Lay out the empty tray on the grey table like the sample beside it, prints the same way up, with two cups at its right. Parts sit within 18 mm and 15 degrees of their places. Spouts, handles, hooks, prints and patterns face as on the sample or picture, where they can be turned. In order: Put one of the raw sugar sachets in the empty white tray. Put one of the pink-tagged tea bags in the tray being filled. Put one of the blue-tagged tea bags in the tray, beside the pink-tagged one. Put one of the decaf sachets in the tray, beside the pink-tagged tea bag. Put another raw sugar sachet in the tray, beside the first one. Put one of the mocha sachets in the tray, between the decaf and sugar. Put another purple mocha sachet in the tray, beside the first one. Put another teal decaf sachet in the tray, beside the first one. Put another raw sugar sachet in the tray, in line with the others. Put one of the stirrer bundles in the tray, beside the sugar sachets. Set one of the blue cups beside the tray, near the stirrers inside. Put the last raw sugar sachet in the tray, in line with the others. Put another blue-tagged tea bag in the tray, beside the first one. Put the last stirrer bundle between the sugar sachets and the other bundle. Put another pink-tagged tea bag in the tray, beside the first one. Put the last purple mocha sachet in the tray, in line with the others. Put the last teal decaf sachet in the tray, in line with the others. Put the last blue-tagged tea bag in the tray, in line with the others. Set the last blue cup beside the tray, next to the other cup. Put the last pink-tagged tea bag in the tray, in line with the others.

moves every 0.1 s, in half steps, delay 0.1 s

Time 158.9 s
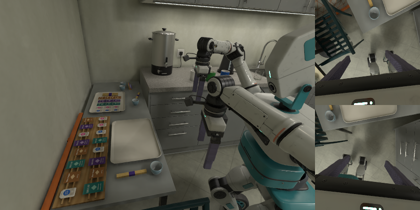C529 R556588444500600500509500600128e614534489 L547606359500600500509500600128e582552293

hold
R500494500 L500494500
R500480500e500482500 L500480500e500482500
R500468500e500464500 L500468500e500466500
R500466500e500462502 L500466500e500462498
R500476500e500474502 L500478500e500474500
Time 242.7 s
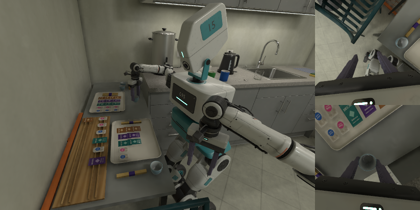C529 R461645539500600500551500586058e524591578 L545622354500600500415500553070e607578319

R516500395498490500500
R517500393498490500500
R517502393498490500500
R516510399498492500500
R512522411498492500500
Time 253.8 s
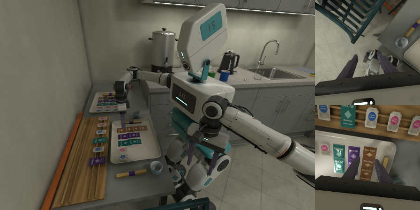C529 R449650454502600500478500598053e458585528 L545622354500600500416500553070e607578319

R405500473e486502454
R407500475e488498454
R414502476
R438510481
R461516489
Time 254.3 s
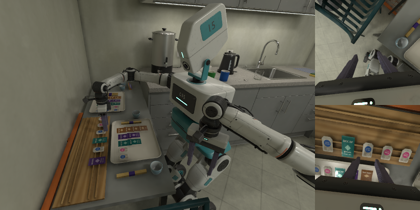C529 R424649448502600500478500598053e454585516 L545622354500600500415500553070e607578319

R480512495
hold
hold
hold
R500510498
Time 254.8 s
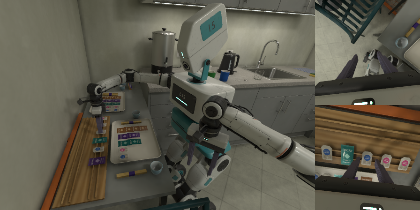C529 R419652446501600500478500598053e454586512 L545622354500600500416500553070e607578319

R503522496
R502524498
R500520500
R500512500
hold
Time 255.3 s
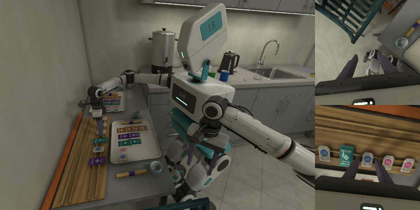C529 R419656446500600500478500598053e454588512 L545622354500600500416500553070e607578319

R500502500500500500483
hold
hold
hold
hold
hold
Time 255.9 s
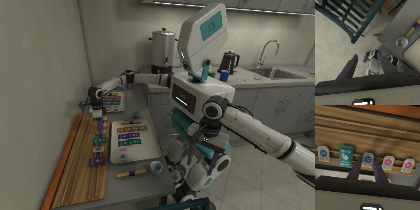C529 R419656446500600500478500598038e453588512 L545622354500600500416500553070e607578319

R500498500
R500480500500500500497
R500462500
R500470500
hold
hold
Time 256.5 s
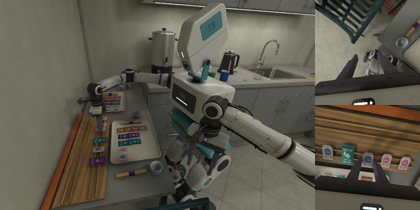C529 R419651446500600500478500598038e454586512 L545622354500600500415500553070e607578319

hold
R515494490
R531488478
R554490461
R574498448
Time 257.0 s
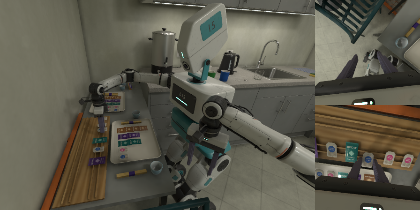C529 R424649442500600500478500598038e453585511 L545622354500600500416500553070e607578319

R583500441
R585500439
R585500439
R585502439
R585500439
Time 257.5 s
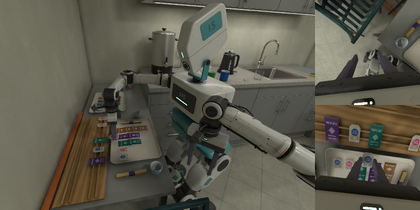C529 R447649426500600500478500598038e453585502 L545622354500600500416500553070e607578319

R587500439e506490442
R587500439e509492437 Le500500500
R583500441
R581510442
R572524449
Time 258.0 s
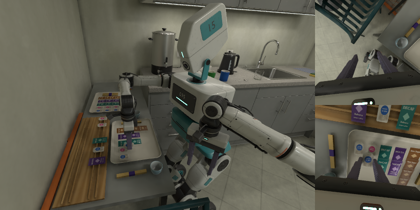C529 R470650409500600500478500598038e455584484 L545622354500600500416500553070e607578319

R547534466
R520540485498500500500
R505532497
R500520500498500500504
R498510500
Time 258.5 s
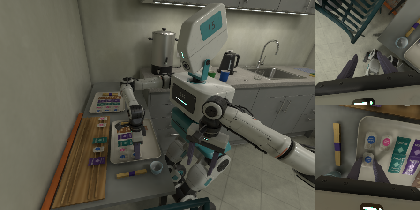C529 R479658402500600500478500598038e457588474 L545622354500600500416500554070e607578319

hold
hold
hold
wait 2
R500482500
R501464496500500500497
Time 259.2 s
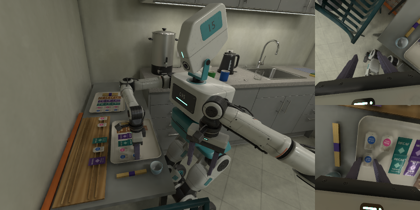C529 R479659402500600500478500598042e457589475 L545622354500600500416500553070e607578319

R500456472500498500500
R500458441502496500500
R499474421502496500500
R498492409500496500500
R496504409
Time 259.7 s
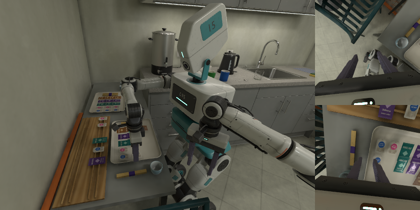C529 R478649389501600501476499597039e462584464 L545622354500600500415500553070e607578319

R497508417498496502500
R498518441
R498526467
R498520488
hold
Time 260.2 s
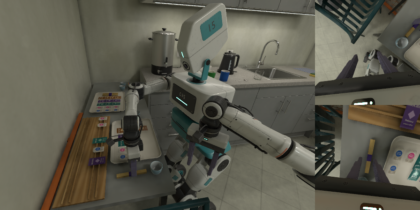C529 R478653373500600501474500596039e474586448 L545622354500600500416500554070e607578319

hold
R500500500
R500502500
R497506508
R492512513500502500500
R492518511
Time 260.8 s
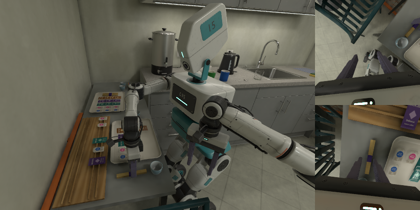C529 R478654373500600500474500596039e473586448 L545622354500600500416500553070e607578319

R499522504500502500500
R502518500
R500510500
hold
R500502500
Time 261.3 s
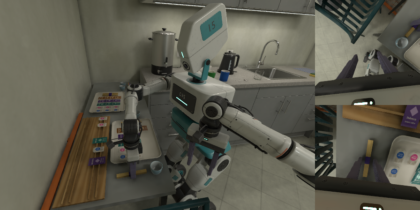C529 R477659374500600500475500597039e472589450 L545622354500600500415500553070e607578319

R500502500500500500475
hold
hold
hold
hold
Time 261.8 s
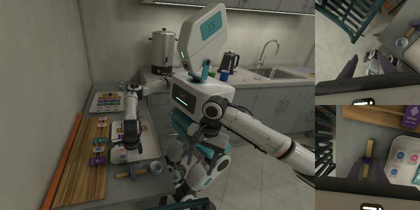C529 R477659374500600500475500597033e472589450 L545622354500600500416500553070e607578319

hold
R500496500
R500478500500500500497
R500462500
R500472500
